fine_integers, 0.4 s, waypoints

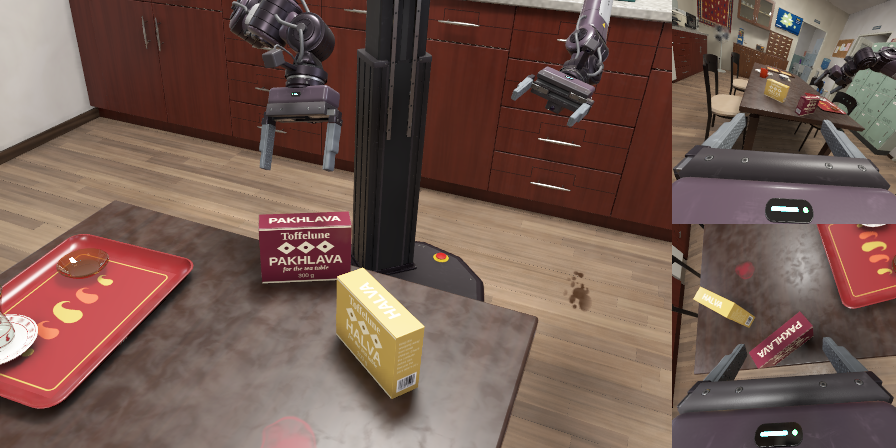R 456 -435 942, 52 -30 -80, -71 -67 -21, 110. L 378 98 944, 54 -84 -7, -81 -54 21, 110. Camera 1347 -697 1401, -80 30 -53, 34 94 1
45574,-43508,94235,26544,-12582,9692,11000,37789,9766,94362,17211,-7092,14225,11000

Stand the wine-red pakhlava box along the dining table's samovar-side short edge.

47918,-42144,92796,22759,-16908,6849,11000,37797,9817,94352,17198,-7094,14235,11000
